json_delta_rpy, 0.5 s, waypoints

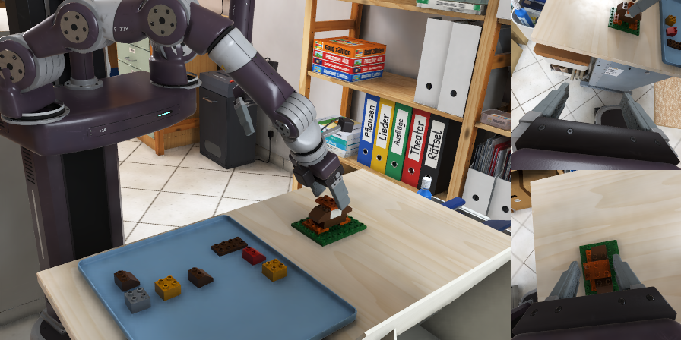R 558 160 72, 13 50 -85, 97 -23 1, 61. L 261 312 108, 60 -18 -78, -21 -97 6, 94. Base. Camera 1020 -665 537, -57 71 -41, 77 64 4

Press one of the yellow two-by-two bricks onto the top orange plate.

{"right": {"position": {"x": -34.6, "y": -183.7, "z": 17.7}, "rotation": {"roll": -0.8, "pitch": 0.2, "yaw": 0.6}, "grip": 0.47}, "left": {"position": {"x": -0.1, "y": -0.1, "z": 0.0}, "rotation": {"roll": 0.1, "pitch": -0.1, "yaw": 0.0}}}
